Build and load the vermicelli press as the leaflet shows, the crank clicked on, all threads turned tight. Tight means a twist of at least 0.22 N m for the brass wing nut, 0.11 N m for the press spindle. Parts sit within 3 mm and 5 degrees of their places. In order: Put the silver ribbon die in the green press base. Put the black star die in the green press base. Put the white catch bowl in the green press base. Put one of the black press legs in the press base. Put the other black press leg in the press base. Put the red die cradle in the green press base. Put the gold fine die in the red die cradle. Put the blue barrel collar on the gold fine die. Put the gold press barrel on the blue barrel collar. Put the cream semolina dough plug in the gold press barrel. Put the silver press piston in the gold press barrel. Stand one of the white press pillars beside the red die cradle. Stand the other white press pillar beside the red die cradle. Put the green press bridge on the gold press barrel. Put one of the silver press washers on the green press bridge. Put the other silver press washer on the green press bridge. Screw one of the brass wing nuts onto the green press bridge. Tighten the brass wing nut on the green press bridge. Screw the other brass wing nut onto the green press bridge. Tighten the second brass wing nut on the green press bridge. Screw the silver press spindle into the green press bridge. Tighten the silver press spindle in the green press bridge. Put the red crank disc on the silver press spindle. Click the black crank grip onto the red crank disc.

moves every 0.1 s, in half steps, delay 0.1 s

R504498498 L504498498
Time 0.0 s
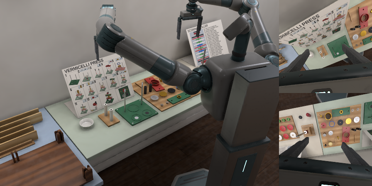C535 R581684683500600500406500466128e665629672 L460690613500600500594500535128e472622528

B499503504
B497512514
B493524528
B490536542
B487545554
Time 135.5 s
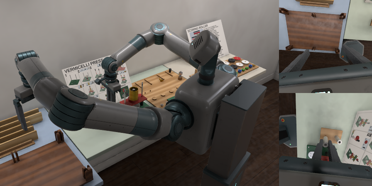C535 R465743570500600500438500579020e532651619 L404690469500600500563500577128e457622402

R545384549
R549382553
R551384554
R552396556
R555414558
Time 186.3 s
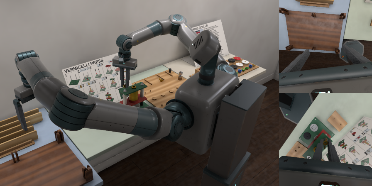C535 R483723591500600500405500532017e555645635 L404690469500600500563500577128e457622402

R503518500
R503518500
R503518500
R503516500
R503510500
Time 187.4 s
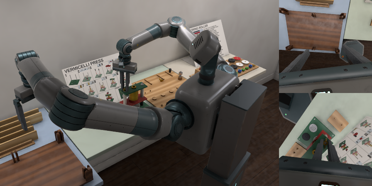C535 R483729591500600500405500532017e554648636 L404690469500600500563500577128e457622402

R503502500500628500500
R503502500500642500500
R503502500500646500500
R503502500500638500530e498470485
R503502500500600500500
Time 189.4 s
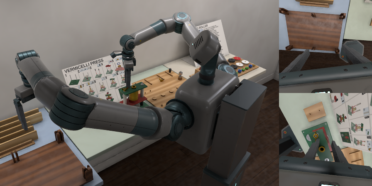C535 R487727601499600500481500598047e562643638 L404690470500600500563500577128e457622402

R472500450501482499500e451494471
R450498460500482500500
R434498478499482501500
R435500500497482500500
R452500523499484501500
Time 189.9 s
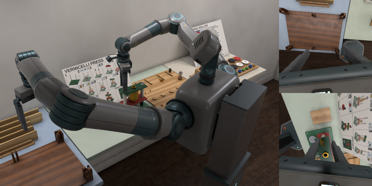C535 R479727593501600500468500595047e554642633 L404690469500600500563500577128e457622402

R476500541499484501500
R506500546500484503500
R529498548500484503500
R551500536501482501500
R565500518501482499500
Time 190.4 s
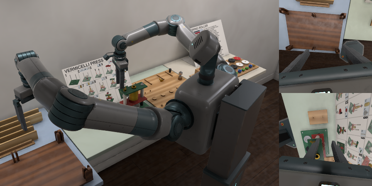C535 R477728600500600500458500591047e553645634 L403690469500600500563500577128e457622402

R556498492501482499500
R540498468500482500500
R512498451500482500500
R488498445500482500500e462494476
R462498449500482500500
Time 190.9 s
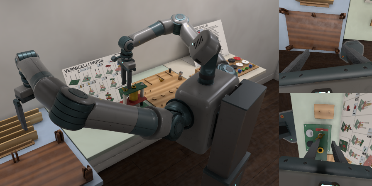C535 R485728597500600500446500584047e559645638 L404690469500600500563500577128e457622402

R443498459500482500500
R438500482499482499500
R446500505499484501500
R468500533499484501500
R494500548500484503500
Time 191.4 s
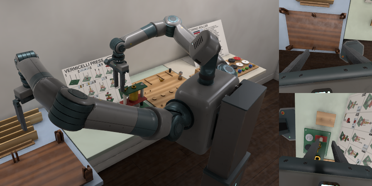C535 R474728592501600500436501577048e549646631 L403690469500600500563500577128e457622402

R518498554500482503500
R541498551500482503500
R557500533500482500500
R557498509500482500500
R543498480500482500500
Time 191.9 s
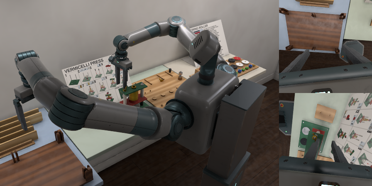C535 R478728601500600500427500569047e555648636 L404690470500600500563500577128e457622402

R526498456501482499500
R502498442501482499500e468492479
R480498436501482499500e450494468
R459498447499484499500e443500464
R447500463497484500500
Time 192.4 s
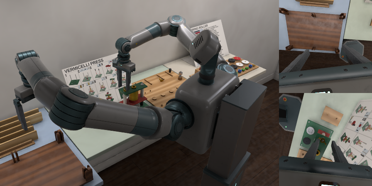C535 R481728592500600501419499559047e554647635 L404690470500600500563500577128e457622402

R450500492497484500500
R459500522499482501500
R481500545499482501500
R501500558500482503500
R527500557501484501500
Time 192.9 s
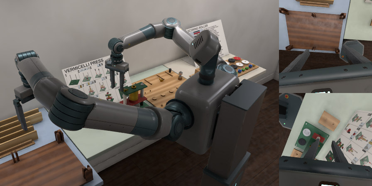C535 R472728592500600499412501548047e547649631 L404690469500600500563500577128e457622402

R545500546501484501500
R552498520501482501500
R549498494500482500500
R532496465500482500500
R516498447501484499500
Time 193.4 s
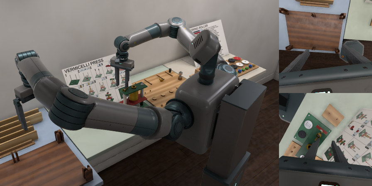C535 R479728598499600500407499538047e555650637 L404690470500600500563500577128e457622402

R505498453501488499500
hold
hold
hold
hold
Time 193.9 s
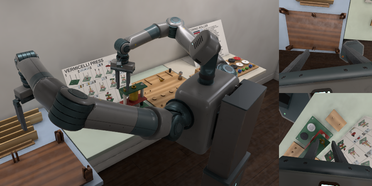C535 R480728592500600501405500531047e552649635 L403690469500600500563500577128e457622402

hold
R514504497e504498501
R524508492e509500505
R525508493e509500505
Re504502504
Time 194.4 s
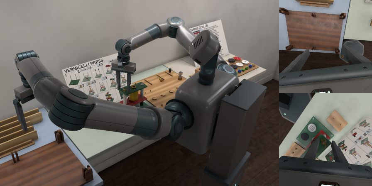C535 R482729591500600500405500531047e553649636 L404690469500600500563500577128e457622402

hold
hold
R501498499499500499460
hold
R503498500
